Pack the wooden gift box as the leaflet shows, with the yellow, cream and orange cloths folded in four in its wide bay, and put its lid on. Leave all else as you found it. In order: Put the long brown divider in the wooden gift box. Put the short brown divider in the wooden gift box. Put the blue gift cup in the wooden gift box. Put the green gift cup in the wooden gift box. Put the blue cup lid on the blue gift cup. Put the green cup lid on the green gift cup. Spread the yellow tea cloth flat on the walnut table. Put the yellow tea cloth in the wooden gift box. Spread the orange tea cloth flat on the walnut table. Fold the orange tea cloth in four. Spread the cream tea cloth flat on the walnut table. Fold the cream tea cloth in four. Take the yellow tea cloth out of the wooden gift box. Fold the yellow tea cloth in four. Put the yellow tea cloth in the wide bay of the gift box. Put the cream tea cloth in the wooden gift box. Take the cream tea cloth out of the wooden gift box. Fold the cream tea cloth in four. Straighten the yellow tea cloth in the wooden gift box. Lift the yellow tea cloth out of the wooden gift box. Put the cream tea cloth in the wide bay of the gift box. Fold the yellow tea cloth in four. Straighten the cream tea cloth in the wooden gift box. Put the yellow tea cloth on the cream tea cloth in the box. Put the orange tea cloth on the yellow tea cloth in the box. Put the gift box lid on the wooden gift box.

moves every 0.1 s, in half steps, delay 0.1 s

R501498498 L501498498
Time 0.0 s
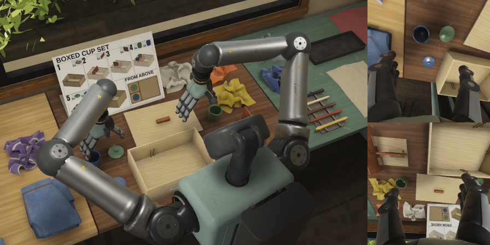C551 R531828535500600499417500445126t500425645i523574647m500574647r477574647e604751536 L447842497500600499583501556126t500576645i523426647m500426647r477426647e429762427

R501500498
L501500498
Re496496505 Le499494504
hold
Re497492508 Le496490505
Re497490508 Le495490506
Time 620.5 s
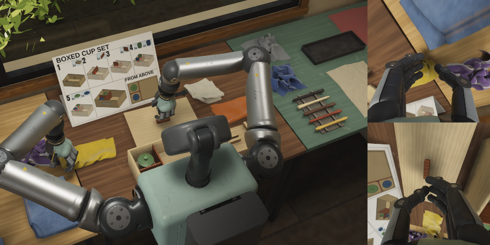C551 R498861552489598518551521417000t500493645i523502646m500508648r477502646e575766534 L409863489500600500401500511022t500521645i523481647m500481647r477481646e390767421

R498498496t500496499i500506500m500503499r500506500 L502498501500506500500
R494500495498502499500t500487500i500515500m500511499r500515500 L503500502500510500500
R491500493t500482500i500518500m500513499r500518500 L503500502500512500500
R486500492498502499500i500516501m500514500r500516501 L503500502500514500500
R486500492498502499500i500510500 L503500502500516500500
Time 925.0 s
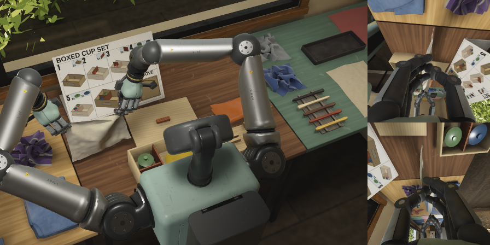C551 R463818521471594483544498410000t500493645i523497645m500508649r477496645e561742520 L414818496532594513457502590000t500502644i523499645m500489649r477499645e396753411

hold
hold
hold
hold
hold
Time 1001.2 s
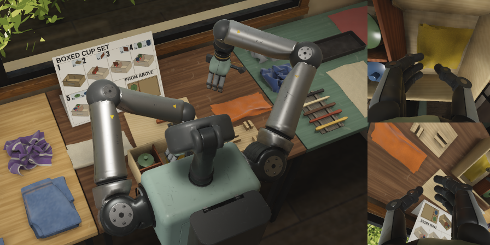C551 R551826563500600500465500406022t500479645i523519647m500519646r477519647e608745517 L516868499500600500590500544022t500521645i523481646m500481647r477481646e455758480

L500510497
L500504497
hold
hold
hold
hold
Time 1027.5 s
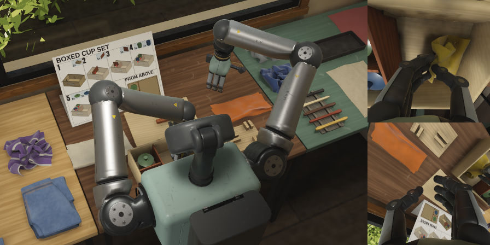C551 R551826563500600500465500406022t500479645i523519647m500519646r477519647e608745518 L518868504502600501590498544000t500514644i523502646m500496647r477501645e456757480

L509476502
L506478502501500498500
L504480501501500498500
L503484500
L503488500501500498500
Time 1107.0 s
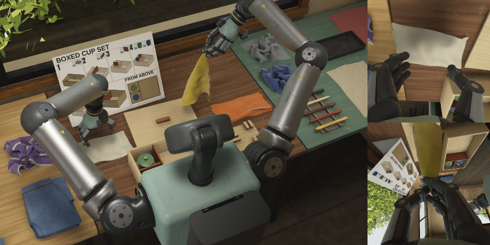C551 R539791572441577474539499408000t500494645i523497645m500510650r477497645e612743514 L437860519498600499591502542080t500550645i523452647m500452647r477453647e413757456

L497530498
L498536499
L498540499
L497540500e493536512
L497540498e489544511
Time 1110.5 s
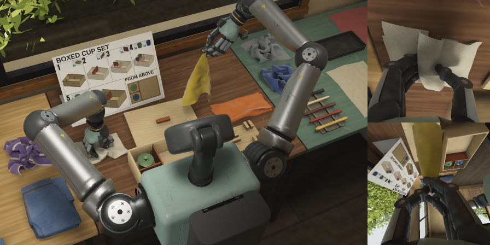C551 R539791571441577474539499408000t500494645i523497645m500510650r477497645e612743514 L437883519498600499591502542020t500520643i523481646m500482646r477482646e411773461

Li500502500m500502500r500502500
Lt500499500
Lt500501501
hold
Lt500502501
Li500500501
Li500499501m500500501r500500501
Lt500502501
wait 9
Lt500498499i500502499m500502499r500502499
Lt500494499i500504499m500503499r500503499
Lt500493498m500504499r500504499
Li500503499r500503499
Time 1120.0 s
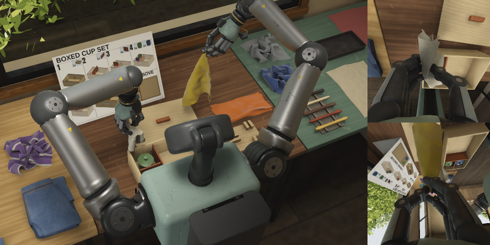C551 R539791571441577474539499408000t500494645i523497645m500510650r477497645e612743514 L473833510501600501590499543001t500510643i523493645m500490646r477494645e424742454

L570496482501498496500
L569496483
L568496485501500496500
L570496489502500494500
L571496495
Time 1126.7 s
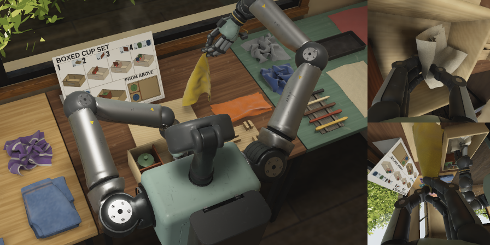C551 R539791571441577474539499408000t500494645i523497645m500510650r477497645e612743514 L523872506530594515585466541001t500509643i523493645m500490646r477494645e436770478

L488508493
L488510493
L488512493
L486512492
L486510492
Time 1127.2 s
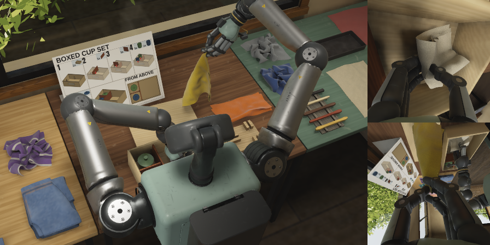C551 R539791571441577474539499408000t500494645i523497645m500510650r477497645e612743514 L520875505530594515585466541001t500509643i523493645m500490646r477494645e434772478

L489508491499500502500
L489508491499500504500
L491506493498500506500
L491504493
L491502495498500503500
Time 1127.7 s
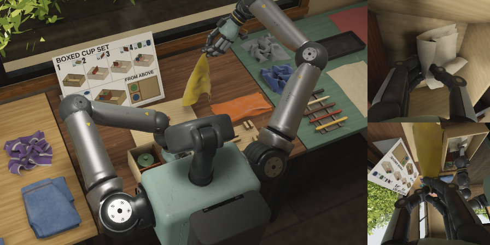C551 R539791571441577474539499408000t500494645i523497645m500510650r477497645e612743514 L517877503527595513586469542001t500509643i523493645m500490646r477494645e433772478

L492502494499500504500
L494502495499500504500
hold
L497500498499500502500
hold
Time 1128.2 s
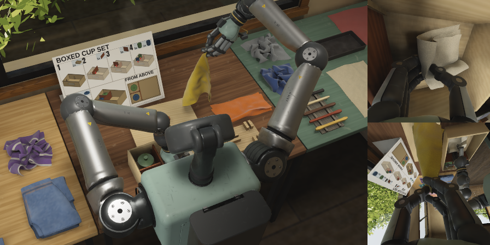C551 R539791571441577474539499408000t500494645i523497645m500510650r477497645e612743514 L516878503525596512586472542001t500509643i523493645m500490646r477494645e434772478

hold
hold
L500498497499500502500t500497499i500501500m500504499r500501500
L500498497499500504500t500503501i500495501m500499500r500495501
L500498497497500508500t500509501i500490501m500493500r500489501
L498498496495500509500t500511502i500488501m500491500r500488501
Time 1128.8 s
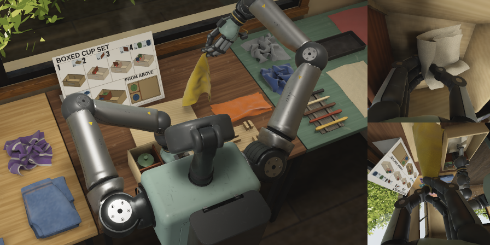C551 R539791571441577474539499408000t500494645i523497645m500510650r477497645e612743514 L515878502522597511587475542002t500510643i523491646m500490647r477492646e437771479

L497498498494500511500
L497498498494500513500
L498498496493500515500
L498498496493500515500
L498496496494500513500
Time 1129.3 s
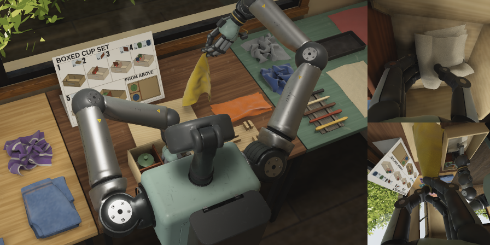C551 R539791571441577474539499408000t500494645i523497645m500510650r477497645e612743514 L515878502510599505589488544021t500520645i523481646m500481647r477481646e446768481

L498496496494500511500
L497498498495500509500
L498500499497500508500
L498500499498500506500
L500498497499500504500
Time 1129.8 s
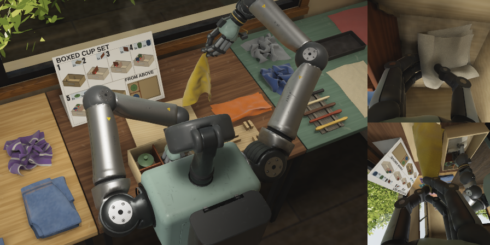C551 R539791571441577474539499408000t500494645i523497645m500510650r477497645e612743514 L514878502502600501590498544021t500520645i523481646m500481647r477481647e451767483

hold
hold
hold
L498498496499500502500
L498496496498500503500
L497494498498500506500
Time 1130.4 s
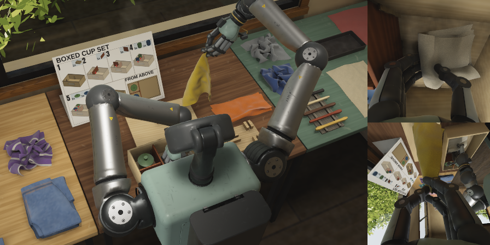C551 R539791571441577474539499408000t500494645i523497645m500510650r477497645e612743514 L514878501499600499590501544021t500520645i523481646m500481647r477481647e454767483

L497494498498500506500e518490499
L495492496497500508500
L494490495495500509500
L497484495497500508500
L498480496498500506500
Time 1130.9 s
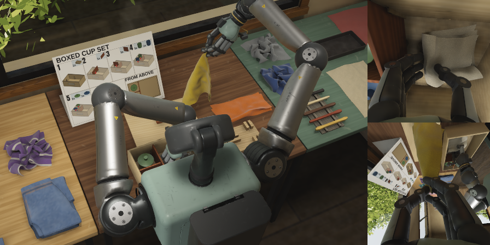C551 R539791571441577474539499408000t500494645i523497645m500510650r477497645e611743514 L513876501492600496589509544021t500520645i523481646m500481647r477481647e459764483

L498472496
L500468497
L500466497501500498500
L502466497
L504466495501500496500
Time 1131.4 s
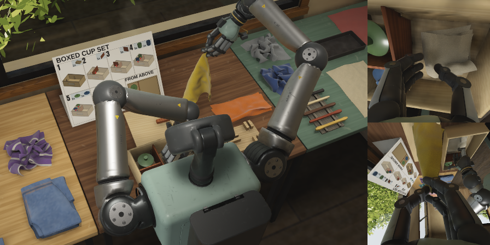C551 R539791571441577474539499408000t500494645i523497645m500510650r477497645e611743514 L513868501491599496589510544021t500520645i523481646m500481647r477481647e458758481

L505466494502500494500
L505466494502500494500
L507466495
L508466493502500497500
L508468493504500495500
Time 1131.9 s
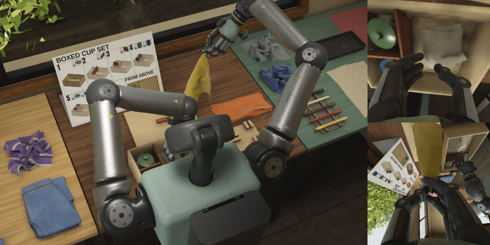C551 R539791571441577474539499408000t500494645i523497645m500510650r477497645e611743514 L514859500495600497590506544021t500520645i523481646m500481647r477481647e455754477

L505470494502500494500
L504474495501500496500
L504478495502500497500
L504482495
L502486497500500497500
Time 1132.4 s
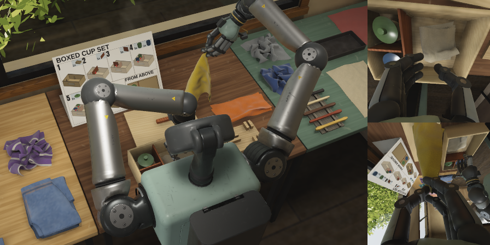C551 R539791571441577474539499408000t500494645i523497645m500510650r477497645e611743514 L516852499498600500590502544021t500520645i523481646m500481647r477481647e452751475

L502490497
L500494497
hold
hold
L500500497502498501500t500498500i500501500m500502500r500502500
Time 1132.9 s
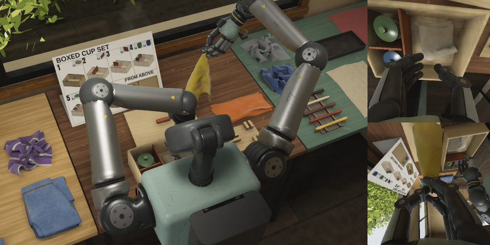C551 R539791571441577474539499408000t500494645i523497645m500510650r477497645e611743514 L517850499500600499590501544021t500520645i523481646m500481647r477481647e451750475

L500502500502494501500t500495500i500505500m500505500r500505500
L500502500501492498500m500505500
L502502501501488498500t500495500i500505500m500505500r500505500
L502504501500486500500t500495500i500505500m500504500r500504500
L502506501500484500500t500497499i500501500m500502500r500501500
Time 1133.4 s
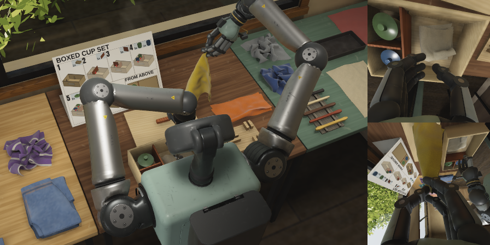C551 R539791571441577474539499408000t500494645i523497645m500510650r477497645e611743514 L517851500500600500586500551011t500516645i523486646m500486647r477486647e452751475

L503506502500482500500t500494498i500503499m500503499r500503499
L503504502500482500500t500499500i500502500m500501500r500501500
L503504502500482500500t500498500i500501500m500502500
L502504504500482500500t500496498i500502499m500503499r500502499
L502504504500482500500t500501500i500499500m500501500r500500501
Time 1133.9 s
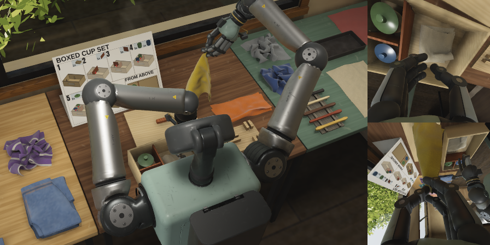C551 R539791571441577474539499408000t500494645i523497645m500510650r477497645e611743514 L518853501500600500576501565005t500512644i523489646m500489647r477489646e453754477

L502504501500482500500i500500501m500499500r500500501
L502504501500482500500i500500501r500500501
L502504504501482498500t500502501
L502506504501482498500t500501501e505504504
L503506502500482500500
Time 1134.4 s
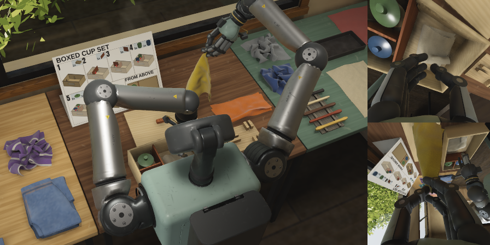C551 R539791571441577474539499408000t500494645i523497645m500510650r477497645e612743514 L519855503500600500562500578006t500513645i523489647m500489647r477489647e453756478

L503504502500482500500
L503504502500482500500
L502504501500482500500
L503504502500482500500
L503504502500482500500
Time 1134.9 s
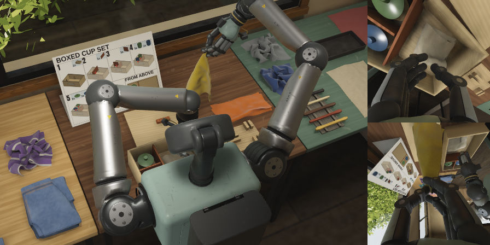C551 R539791571441577474539499408000t500494645i523497645m500510650r477497645e612743514 L520856504500600499548501588006t500513645i523489647m500489647r477489647e455758480

L503506502500482500500
L502506504502482501500
L502504504502482501500
L503504502500482500500
L502504501501482498500
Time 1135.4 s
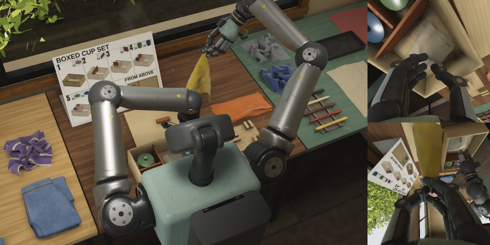C551 R539791571441577474539499408000t500494645i523497645m500510650r477497645e612743514 L521858506499600500532501595006t500513645i523489647m500489647r477489647e456760481

L500504503501482498500
L500504503500482500500
L503506502500482500500
L505506504500482500500
L503504502500482500500
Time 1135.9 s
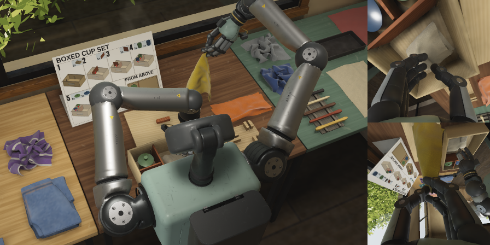C551 R539791571441577474539499408000t500494645i523497645m500510650r477497645e612743514 L521860507500600500517500599006t500513645i523489647m500489647r477489647e456762482

L502504501500482500500
L500504503500482500500
L502504504500482500500
L503506502500482500500
L503504502500484500500
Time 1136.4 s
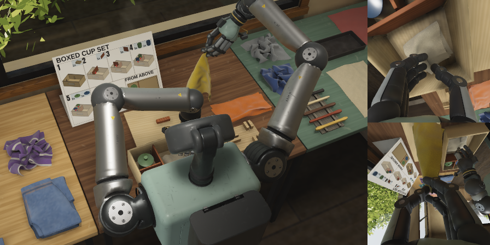C551 R539791571441577474539499408000t500494645i523497645m500510650r477497645e612743514 L522862509500600499497501600006t500513645i523489647m500489647r477489647e457766483

L502502501502490501500
hold
hold
hold
L500500500501492498500e501494498
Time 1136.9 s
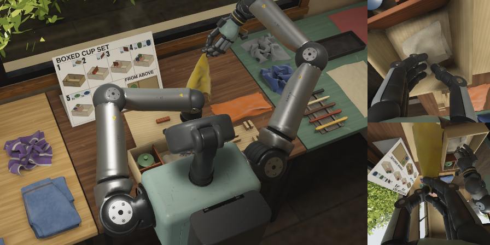C551 R539791571441577474539499408000t500494645i523497645m500510650r477497645e612743514 L523862509499600500493500600006t500513645i523489647m500489647r477489647e458766484

L502502501501484498500e507492498
L503504502500482500500
L503504502500482500500e510498500
L502506504500482500500
L500504503500482500500
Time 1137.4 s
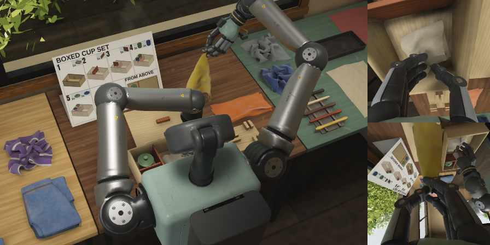C551 R539791571441577474539499408000t500494645i523497645m500510650r477497645e611743514 L524864511499600500476500597006t500513645i523489647m500489647r477489647e460765483

L502504501500482500500
L503504502500482500500
L503506502500482500500
L503506502501482498500
L502516504501486498500
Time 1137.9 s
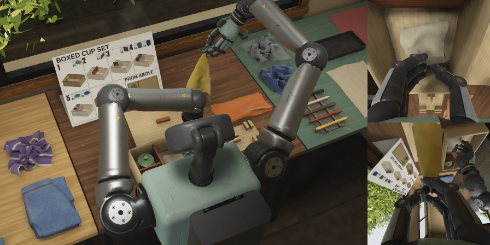C551 R539791571441577474539499408000t500494645i523497645m500510650r477497645e611743514 L524865512499600500462500592006t500513645i523489647m500489647r477489647e461767484

L502526504500490500500
L503532502
L503536502
L500532503
L499526502
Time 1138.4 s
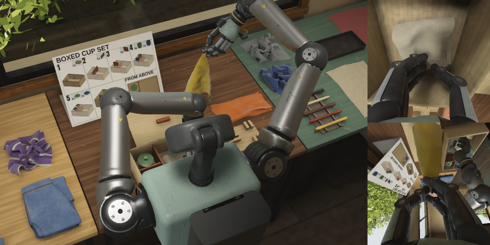C551 R539791571441577474539499408000t500494645i523497645m500510650r477497645e611743514 L525874514499600500456500590006t500513645i523489647m500489647r477489647e463774487

L500520500
L501512498
L502506497
L502502494
L503498490
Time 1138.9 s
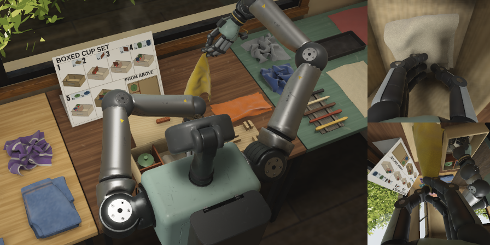C551 R539791571441577474539499408000t500494645i523497645m500510650r477497645e611743514 L526878514500600500456500590006t500513645i523489647m500489647r477489647e464776487

L504498485e503494500
L505498484
L506500482
L506500482
L506500482
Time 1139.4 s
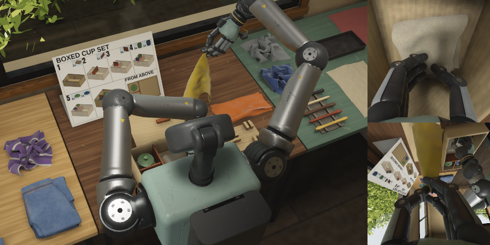C551 R539791571441577474539499408000t500494645i523497645m500510650r477497645e612743514 L527878510500600500456500590006t500513645i523489647m500489647r477489647e464775487

L506500482
L506500482
L506498482
L508498481
L508500481
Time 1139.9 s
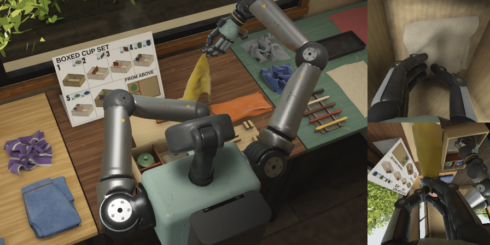C551 R539791571441577474539499408000t500494645i523497645m500510650r477497645e612743514 L530878506500600500456500590006t500513645i523489647m500489647r477489647e465776487

L506500482
L507500485
L506500487
L504498488
L503498490
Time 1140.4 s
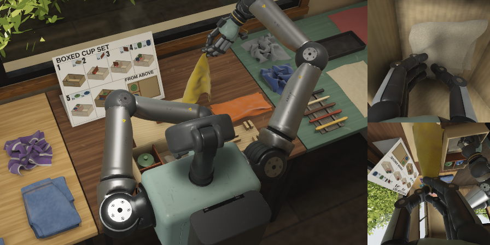C551 R539791571441577474539499408000t500494645i523497645m500510650r477497645e612743514 L531878502499600500456500590006t500513645i523489647m500489647r477489647e466776487

L502498491
L501498493
L501498496
hold
hold
hold
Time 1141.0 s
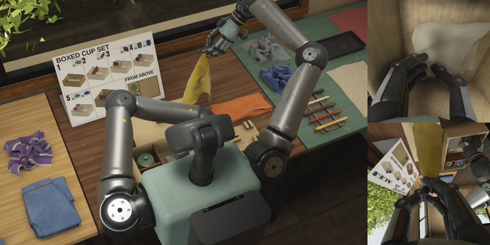C551 R539791571441577474539499408000t500494645i523497645m500510650r477497645e612743514 L532878501500600500456500590006t500513645i523489647m500489647r477489647e466776487

L500490497t500503500i500496500m500497500r500496500
R498496496 L500478497t500507500i500493500m500493500r500493500
R497496495 L497466498t500510500i500490500m500490500r500490500
R497498495 L496458499t500511500i500489500m500489500r500489500
R497498495 L497446500
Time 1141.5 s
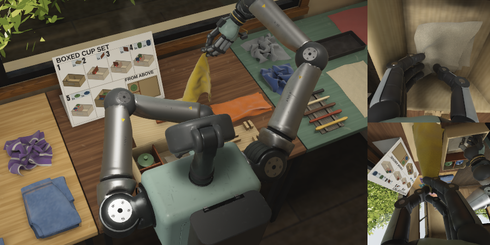C551 R539791571441577474539499408000t500494645i523497645m500510650r477497645e612743514 L532872501500600500456500590022t500521645i523481647m500481646r477481647e465772486

R497498495 L498436499m500494500e498448483
R495498493 L493434499m500498500e496434476
R493498492 L487440497501500498500e486448479
R488498493500502500500 L477446497502500494500e461466482
R483498492500504500500 L464454497503500492500
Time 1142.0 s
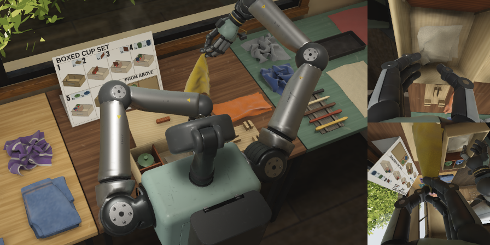C551 R537791570441577475538499408000t500494645i523497645m500510650r477497645e612743515 L529856502501600501456500590032t500526645i523476647m500476647r477476647e460759481

R479498491500504500500 L451464497503500490500
R477498490501504498500 L441470497504500488500
R474498487501506498500 L437472496507500488500
R474496487501506498500 L438474494508500486500
R477498487500506500500 L438474494506500487500
